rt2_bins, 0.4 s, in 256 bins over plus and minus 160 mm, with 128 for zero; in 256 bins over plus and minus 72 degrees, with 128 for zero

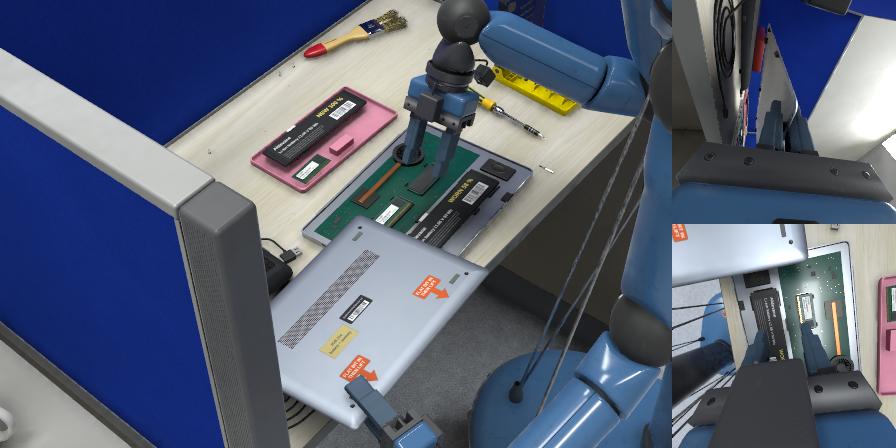R 326 -173 121, 25 32 -91, 80 -61 0, 44. L 434 221 88, 61 -78 17, -9 14 99, 11. Base. Camera 406 1033 1229, 4 -70 -72, -100 0 -5

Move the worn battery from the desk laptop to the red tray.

0 123 128 121 128 128 128 80 128 128 128 128 128 128 255 128 128 128
